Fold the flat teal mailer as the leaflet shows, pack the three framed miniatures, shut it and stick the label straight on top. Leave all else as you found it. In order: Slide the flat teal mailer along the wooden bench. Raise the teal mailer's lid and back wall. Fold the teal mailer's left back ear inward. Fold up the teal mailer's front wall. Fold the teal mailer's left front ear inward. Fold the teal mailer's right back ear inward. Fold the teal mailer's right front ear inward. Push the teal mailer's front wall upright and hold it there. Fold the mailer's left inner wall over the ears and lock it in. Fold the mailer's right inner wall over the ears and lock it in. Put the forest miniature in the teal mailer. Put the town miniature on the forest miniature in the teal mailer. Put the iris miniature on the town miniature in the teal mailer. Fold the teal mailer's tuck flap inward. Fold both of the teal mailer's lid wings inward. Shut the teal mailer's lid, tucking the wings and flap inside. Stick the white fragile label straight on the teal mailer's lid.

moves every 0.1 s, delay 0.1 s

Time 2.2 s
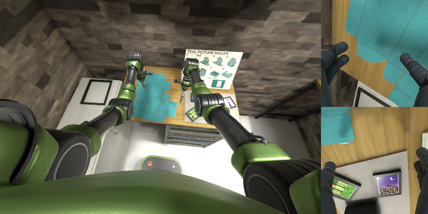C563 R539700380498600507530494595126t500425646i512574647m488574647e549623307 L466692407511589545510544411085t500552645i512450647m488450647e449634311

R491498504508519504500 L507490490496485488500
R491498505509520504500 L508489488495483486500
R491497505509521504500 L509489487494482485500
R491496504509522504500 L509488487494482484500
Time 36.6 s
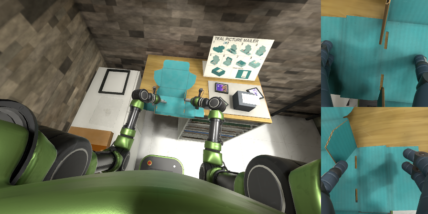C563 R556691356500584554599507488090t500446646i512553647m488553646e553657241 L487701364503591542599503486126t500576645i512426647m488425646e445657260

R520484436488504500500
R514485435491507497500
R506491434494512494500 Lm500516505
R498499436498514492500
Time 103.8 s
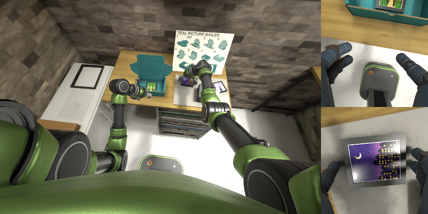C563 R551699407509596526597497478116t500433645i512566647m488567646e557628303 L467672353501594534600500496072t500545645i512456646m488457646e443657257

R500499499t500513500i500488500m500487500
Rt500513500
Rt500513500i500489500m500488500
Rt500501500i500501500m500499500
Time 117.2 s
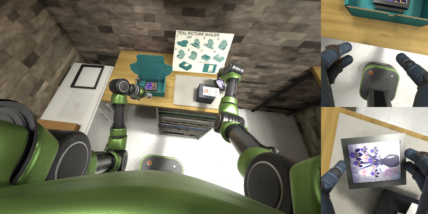C563 R613687393527596504525497403094t500446646i512556647m488557647e572635292 L467672353501594534600500496072t500545645i512456646m488457646e443657257

R499466499
R499481499
hold
hold
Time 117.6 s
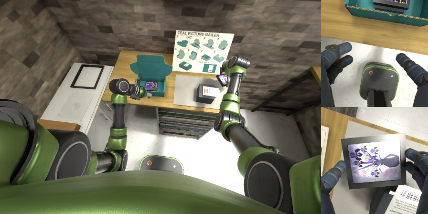C563 R613676393527596504525497403094t500446646i512556647m488557647e573634293 L467672353501594534600500496072t500545645i512456646m488457646e443657257

hold
R500498499
hold
hold
R499498499
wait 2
R480492499500492501500
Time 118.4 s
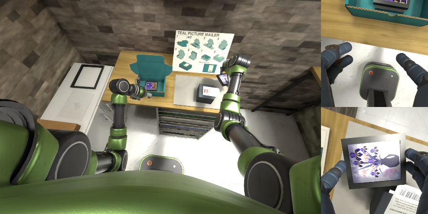C563 R613675393527596504525497403094t500446646i512556647m488557647e573634293 L467672353501594534600500496072t500545645i512456646m488457646e443657257

R461487498500485502500
R445483497501479503500
R439484495501477503500
R437486494501477503500
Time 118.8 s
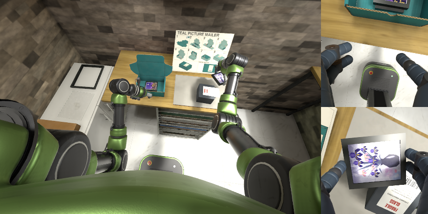C563 R601671393524597509540498408094t500446646i512556647m488557647e570636292 L467672353501594534600500496072t500545645i512456646m488457646e443657257

R436488493501476503500
R435489493501477503500
R434491492501477503500
R433492492501477503500
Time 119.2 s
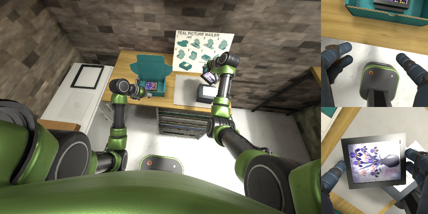C563 R577667391517597516565501424094t500446646i512556647m488557647e562640288 L467672353501594534600500496072t500545645i512456646m488457646e443657257

R433492492501478503500
R432493491501479502500
R432493492502480502500
R432494492502481501500
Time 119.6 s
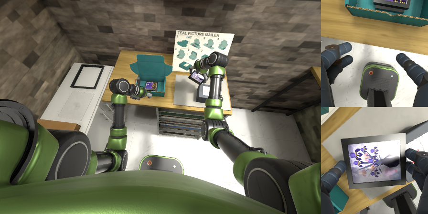C563 R558665390511597521580503440094t500446646i512556647m488557647e558642287 L467672353501594534600500496072t500545645i512456646m488457646e443657257

R432495492502482501500
R432496493501483500500
R431497494501484500500
R431497496501485499500
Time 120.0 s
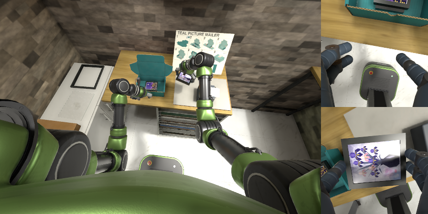C563 R532664388506597525592504460094t500446646i512556647m488557647e549642286 L467672353501594534600500496072t500545645i512456646m488457646e443657257

R431499497501486499500
R432500498501487498500
R432502500501488498500
R432506502501489497500
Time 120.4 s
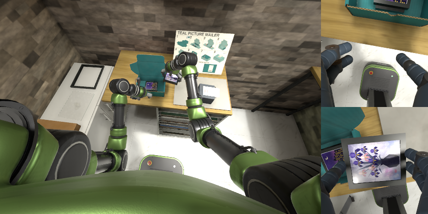C563 R513664388504596526596503473094t500446646i512556647m488557647e543641288 L467672353501594534600500496072t500545645i512456646m488457646e443657257

R433511504501489497500
R436517507501490497500
R441524510500491497500
R450533511500494498500
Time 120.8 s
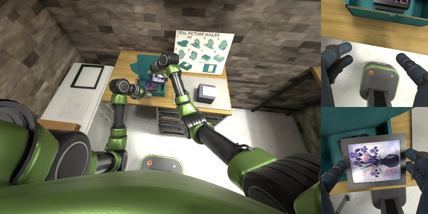C563 R491669390505596527599499485094t500446646i512556647m488557647e534636292 L467672353501594534600500496072t500545645i512456646m488457646e443657257

R462541511500495498500
R477548509
R491551507
R499544504
